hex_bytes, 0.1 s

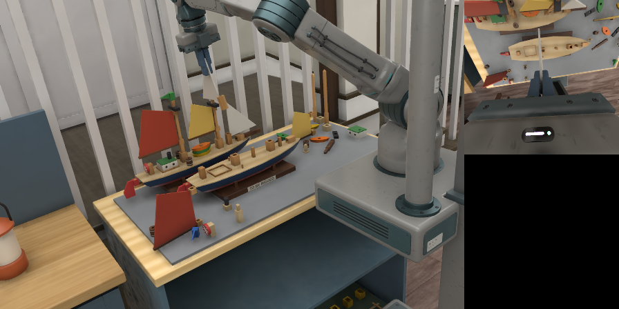R -113 307 1250, 10 99 9, 83 -13 53, 3. Base. Camera 703, -6 42 91, 99 13 0

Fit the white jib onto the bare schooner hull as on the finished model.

80787D8077F67FE8DBFF2800800800
